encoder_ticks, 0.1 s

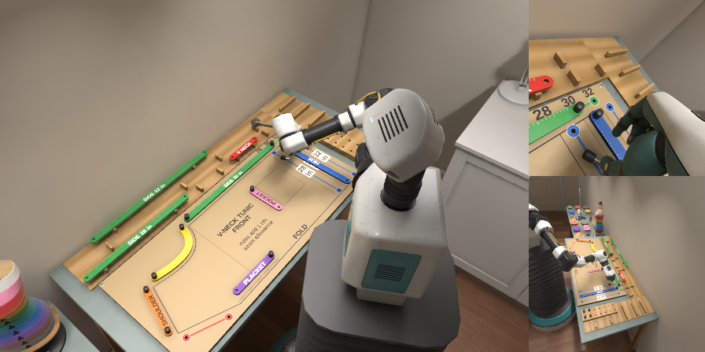R joints -31 73 106 28 -82 122, 291 -604 80, 0 -4 -100, -6 -100 4, 15, tips 15 25 124, 15 68 125, 6 43 74, -10 40 66, -22 39 60. Torso joints 405. Base. Camera 153 589 1248, 12 -65 -75, -98 -18 0
1699,2880,3259,2366,1110,3431,15,15,25,124,15,68,125,6,43,74,-10,40,66,-22,39,60,405,0,0,2048

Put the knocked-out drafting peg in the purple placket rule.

1721,2851,3253,2346,1095,3406,15,14,25,124,15,68,125,6,43,74,-10,40,66,-22,39,60,405,0,0,2048
